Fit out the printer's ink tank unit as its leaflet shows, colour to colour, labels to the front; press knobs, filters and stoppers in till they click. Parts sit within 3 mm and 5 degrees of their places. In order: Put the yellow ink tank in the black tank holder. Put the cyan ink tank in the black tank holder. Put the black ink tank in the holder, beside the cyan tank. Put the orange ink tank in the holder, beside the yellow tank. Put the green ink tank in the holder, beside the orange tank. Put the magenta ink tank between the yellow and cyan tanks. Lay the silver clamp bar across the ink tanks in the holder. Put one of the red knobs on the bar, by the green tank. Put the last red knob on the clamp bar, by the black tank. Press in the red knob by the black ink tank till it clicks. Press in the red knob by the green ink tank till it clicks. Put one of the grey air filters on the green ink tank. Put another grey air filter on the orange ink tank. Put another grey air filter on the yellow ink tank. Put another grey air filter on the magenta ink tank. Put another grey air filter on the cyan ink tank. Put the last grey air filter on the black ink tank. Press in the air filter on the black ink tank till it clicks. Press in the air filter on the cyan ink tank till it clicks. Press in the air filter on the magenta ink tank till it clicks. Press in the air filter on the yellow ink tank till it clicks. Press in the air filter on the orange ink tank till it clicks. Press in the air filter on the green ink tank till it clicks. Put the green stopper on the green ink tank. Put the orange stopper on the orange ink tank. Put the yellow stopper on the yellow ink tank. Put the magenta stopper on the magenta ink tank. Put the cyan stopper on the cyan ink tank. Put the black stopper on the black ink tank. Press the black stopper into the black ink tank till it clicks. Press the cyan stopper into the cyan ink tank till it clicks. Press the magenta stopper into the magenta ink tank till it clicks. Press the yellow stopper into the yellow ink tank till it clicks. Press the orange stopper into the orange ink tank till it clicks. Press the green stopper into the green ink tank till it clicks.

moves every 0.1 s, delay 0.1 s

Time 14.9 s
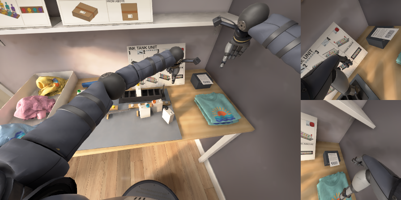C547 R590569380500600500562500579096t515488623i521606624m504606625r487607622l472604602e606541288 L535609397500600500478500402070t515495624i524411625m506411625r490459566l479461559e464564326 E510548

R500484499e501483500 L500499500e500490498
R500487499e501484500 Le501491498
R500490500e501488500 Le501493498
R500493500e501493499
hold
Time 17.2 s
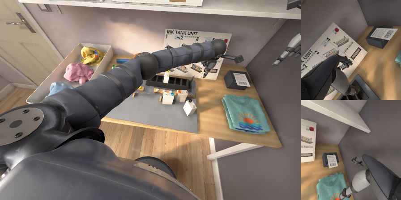C555 R629568348500600500582500557096t515488623i521606624m504606625r487607622l472604602e618540255 L580614380500600500445500417069t515495624i524411625m506411625r490459566l479461559e488566335 E527556

L472489486500536500500i500504500m500504500r500500499
L467487483499543500500t500498500i500502500m500502500r500501500
L466488481499546500500t500499500i500501500m500501500
L466491481499547500500t501486498i500509499m500509498r500500498l500500499
L466494481499547500500t500498500i500503500m500503500r500499500l500500501e473502505
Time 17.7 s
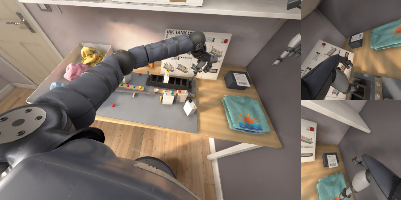C556 R629568347500600500582500557096t515488623i521606624m504606625r487607622l472604602e618540255 L567609373500600501406500465055t515487624i524418625m506417625r490460566l479461559e468569342 E527556

L465497481499547500500t500492500i500505500m500504500r500500499l500500499e480502503
L465500481499547500500t500505501i500499500m500499501r500500501l500500501e489503501
L465504480499548500500e496503500
L465507481499548500500t500505500
L465512481499547501500
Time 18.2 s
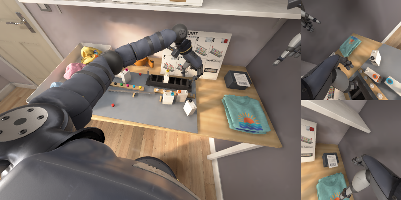C556 R629568347500600500582500557096t515488623i521606624m504606625r487607622l472604602e618540255 L549608363500600501412500548044t515482624i524423625m506423625r490460566l478461560e458570344 E527556

L466514480499547501500
L466517480499547501500
L467519481499546501500
L472521484499539502500e504502499
L479520488499529502500e501499500
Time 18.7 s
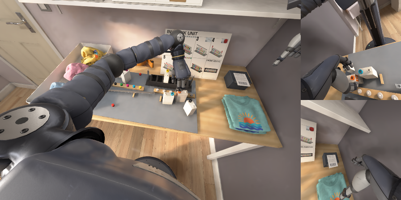C556 R629568347500600500582500557096t515488623i521606624m504606625r487607622l472604602e618540255 L530616353501600501478499598047t515485624i524422625m506422625r490460566l478461560e459573343 E527556

L487516493499517501500e500498501
L494511497499508501500e500498500
L498505499
hold
L500500500500500500500
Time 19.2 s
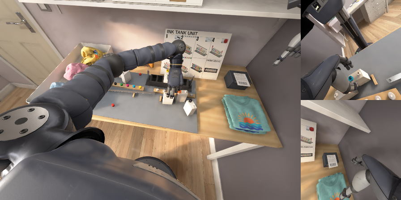C556 R629568347500600500582500557096t515488623i521606624m504606625r487607622l472604602e618540255 L524623350500600500508500600047t515485624i524422625m506422625r490460566l478461560e459573343 E527556

hold
L500501500
L500504500
L500509500500501500500
L501515499
L501520499
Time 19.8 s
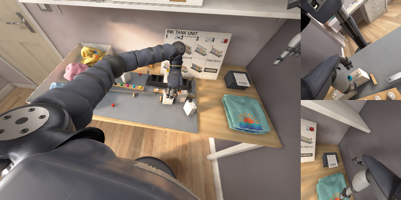C556 R629568347500600500582500557096t515488623i521606624m504606625r487607622l472604602e618540255 L524626350500600500508500600047t515485624i524422625m506422625r490460566l478461560e460574343 E527556

L501518500
L500513500
hold
L499502500
hold
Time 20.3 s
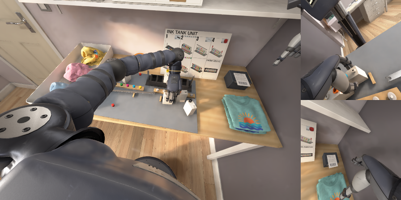C556 R629568347500600500582500557096t515488623i521606624m504606625r487607622l472604602e618540255 L524633350500600500509500600047t515485624i524422625m506422625r490460566l478461560e461577342 E527556

hold
Lt500495500i500503500m500504500
Li500504500m500505500
Lt500495500
Lt500496500i500504500m500505500
Lt500496500i500504500m500505500
Li500504500m500505500
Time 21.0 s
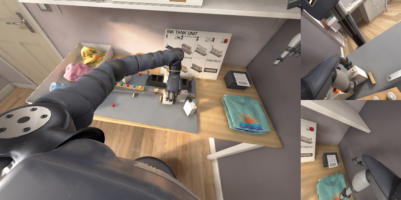C556 R629568347500600500582500557096t515488623i521606624m504606625r487607622l472604602e618540255 L524633350500600500508500600037t515479624i524427625m506428625r490460566l478461560e461577342 E527556

Lt500496500i500504500m500505500
Lt500496500i500504500m500505500
Lt500501500i500504500m501500500
Li500501501
Lt501486497i499504499m500507497r500500499l501500499
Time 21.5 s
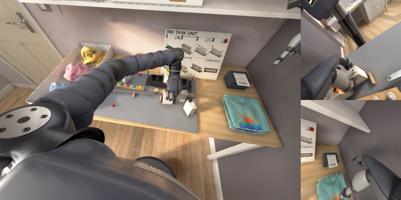C555 R629568347500600500582500557096t515488623i521606624m504606625r487607622l472604602e618540255 L524632350500600500509500600030t515478625i524433625m506432626r490460566l478461560e461577342 E527556

Lt502472492i499510497m499513495r500500497l501500497
L500499500t503464486i498516494m499518492
L500495500t503466487r500500497
L501488501501499500500i498517494m499519492r500500497l501500498
L502475504501496500500l501500498
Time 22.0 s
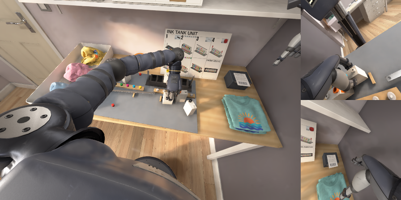C556 R629568347500600500582500557096t515488623i521606624m504606625r487607622l472604602e618540255 L524632350500600500508500600026t515474624i523433625m507433625r490460563l479461557e461577342 E527556

L504463507500491500500r500500497l500500498e497483506
L508455513500485500500r500500497l500500498e497478506
L512455519500479500500e500478505
L516468527500470500500i498516495m499518493r500499497l500499498e502485503
L519485533500463500500e503491502
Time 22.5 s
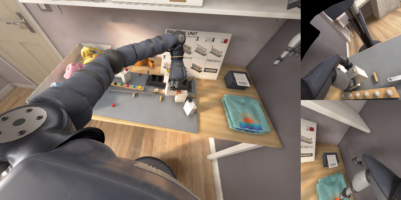C556 R629568348500600500582500557096t515488623i521606624m504606625r487607622l472604602e618540255 L528613355500600501487499599026t515474624i524433625m507434625r490460559l479461554e460568344 E527556

L521501539500457499500e502499501
L523511541500454499500r500499499l500499498e501504499
L524517542500454499500e503505498
L524517540501455500500
L520518534501461500500m498518492r499499499
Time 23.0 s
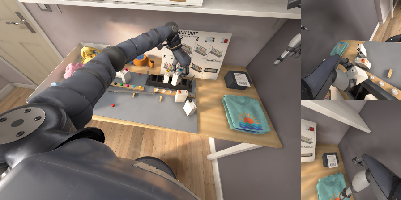C556 R629568347500600500582500557096t515488623i521606624m504606625r487607622l472604602e618540255 L540613375500600499422501562026t515474624i524433625m508433625r490459557l478459551e462567344 E527556

L515518526501470499500
L508516516502483499500
L503512507502493500500
L501507502501498500500
hold
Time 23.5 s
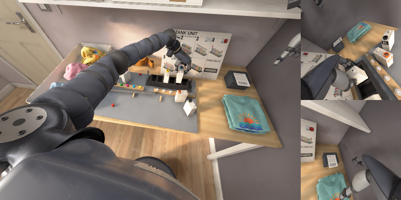C556 R629568347500600500582500557096t515488623i521606624m504606625r487607622l472604602e618540255 L546621387500600500402500521026t515474624i524433625m507434625r490458556l478459551e465569343 E527556

hold
hold
hold
L501501500
L501503499
L502505499
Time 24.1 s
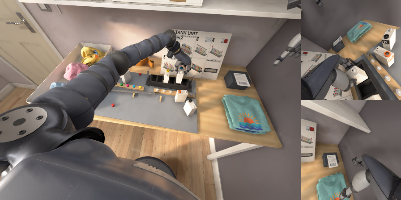C556 R629568347500600500582500557096t515488623i521606624m504606625r487607622l472604602e618540255 L547622387500600500402500521026t515474624i524433625m507434625r490458556l478459551e465570343 E527556

L501508499
L501511500
L500514500
L500516500
L499514500
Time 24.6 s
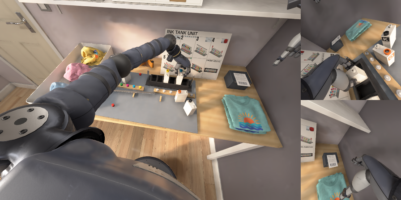C556 R629568347500600500582500557096t515488623i521606624m504606625r487607622l472604602e618540255 L547629387500600500402500521026t515474624i524433625m507434625r490458556l478459551e467573342 E527556

L500510500
hold
L500502500
hold
hold
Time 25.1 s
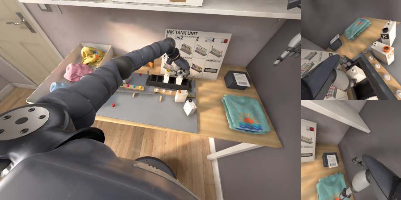C555 R629568348500600500582500557096t515488623i521606624m504606625r487607622l472604602e618540255 L547631387500600500402500521026t516474624i524433625m507434625r490458556l478459551e468574341 E527556

Lt501482495i499508498m499510497
Lt500499500i500500501m500501500
Lt500501500i500498500m500499500
Lt500502500i500497500m500497500
Lt500503500i500496500m500496500
Lt500507500i500493500m500493500r500501502l500501501
Lt500505500i500495500r501503503l501502505
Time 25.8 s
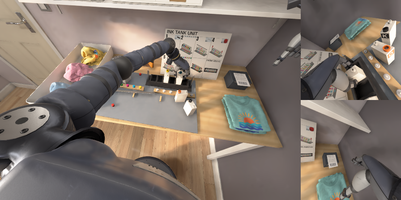C556 R629568347500600500582500557096t515488623i521606624m504606625r487607622l472604602e618540255 L547631387500600500402500521034t516478624i524429625m507430626r490458556l478459551e468574341 E527556

Li500498500r500501506
Lt499500500m500499500
Lr500500503l500500502
L500497498500497500500r500500502l500500502
L500492494500493500500t500499500r500500502
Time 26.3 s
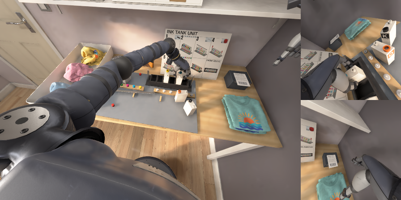C556 R629568347500600500582500557096t515488623i521606624m504606625r487607622l472604602e618540255 L547631387500600500402500519042t515482625i524426625m507425626r490460562l478461557e467574341 E527556

L501488487500486500500t500507500i500491500m500492500r500500502l500500502e470497506
L502486479500477500500t500516500i500483500m500484500r500500502
L503485473500472500500r500500502l500500502
L504487471500470500500e474496503
L505488470499469500500r500500501l501500501
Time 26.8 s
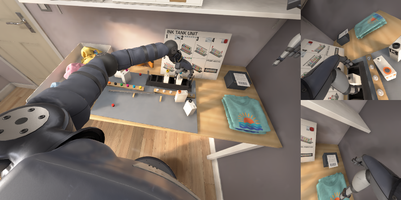C556 R629568347500600500582500557096t515488623i521606624m504606625r487607622l472604602e618540255 L548625377499600501401500484071t515496625i524410626m507410626r490460565l478461559e453572344 E527556

L505490470499468499500
L505490469500466499500
L505490467500463500500
L506491464500460500500
L507494460500456500500
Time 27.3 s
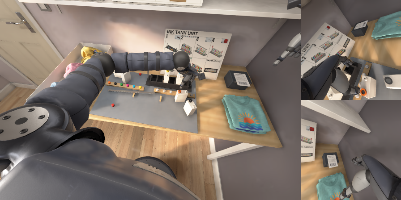C556 R629568347500600500582500557096t515488623i521606624m504606625r487607622l472604602e618540255 L550619361500600501429500429074t515498624i524409626m507409626r490460566l479461560e450572344 E527556

L508497457499453500500
L508500455499451500500e558512484
L507505456500453501500e559500484
L505509463500460502500e551491486
L503511473500470502500e537489489
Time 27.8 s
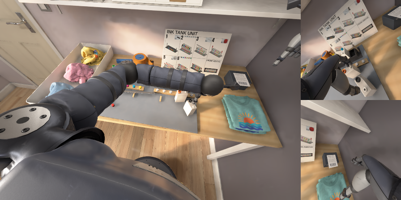C555 R629568348500600500582500557096t515488623i521606624m504606625r487607622l472604602e618540255 L553620337501600501511501401074t515498624i524409626m507409626r490460566l479461560e479576337 E527556

L502511485499483501500e522492493
L500509494499492501500e509496497
hold
hold
hold
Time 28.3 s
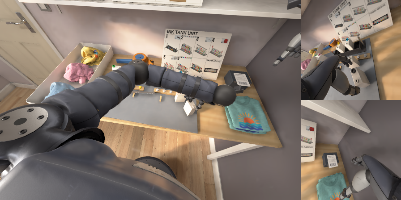C556 R629568347500600500582500557096t515488623i521606624m504606625r487607622l472604602e618540255 L554623333500600500528500404074t515498624i524409626m507409626r490460566l479461560e485574334 E527556

L501504499
L501509500e502497500
L500516500500501500500e501495501
L500519501e500500500
L500518500e500505498
L500512500
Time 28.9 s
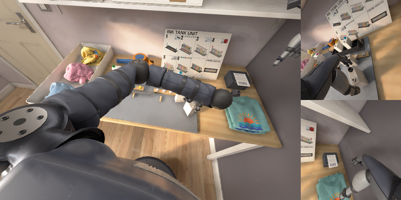C556 R629568348500600500582500557096t515488623i521606624m504606625r487607622l472604602e618540255 L554629333500600500527500404074t515498624i524409626m507409626r490460566l479461560e485574334 E527556

L500506500
hold
hold
hold
Lt500495500i500504500m500505500
hold
